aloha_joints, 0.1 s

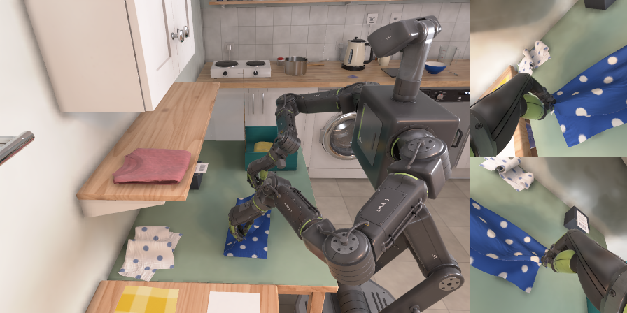R joints 71 33 -93 121 33 -92 97, 438 -85 911, 1 0 -100, 99 -14 1, 0, tips 13 43 125, 21 46 124, 4 50 127, -13 47 122, -28 49 109. L joints 65 44 -83 113 36 -71 68, 490 137 897, -1 1 -100, -99 12 1, 0, tips 12 -42 124, 22 -51 126, 6 -50 126, -13 -47 122, -28 -49 110. Torso joints 459. Base. Camera 463 883 1625, 5 -86 -51, -100 -4 -3
[1.138, 0.770, -1.454, 1.965, 0.624, -1.240, 1.180, 0.00, 0.012, -0.042, 0.124, 0.022, -0.051, 0.126, 0.006, -0.050, 0.126, -0.013, -0.047, 0.122, -0.028, -0.049, 0.110, 1.245, 0.581, -1.615, 2.108, 0.571, -1.598, 1.688, 0.00, 0.013, 0.043, 0.125, 0.021, 0.046, 0.124, 0.004, 0.050, 0.127, -0.013, 0.047, 0.122, -0.028, 0.049, 0.109, 0.459, 0.000, 0.000, 0.000]

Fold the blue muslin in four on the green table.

[1.109, 0.785, -1.464, 1.991, 0.587, -1.232, 1.200, 0.00, 0.021, -0.079, 0.102, 0.018, -0.027, 0.114, 0.005, -0.039, 0.119, -0.013, -0.047, 0.122, -0.028, -0.049, 0.110, 1.212, 0.572, -1.633, 2.126, 0.532, -1.618, 1.724, 0.00, 0.020, 0.084, 0.102, 0.019, 0.026, 0.114, 0.005, 0.036, 0.119, -0.013, 0.046, 0.121, -0.028, 0.050, 0.109, 0.459, 0.000, 0.000, 0.000]
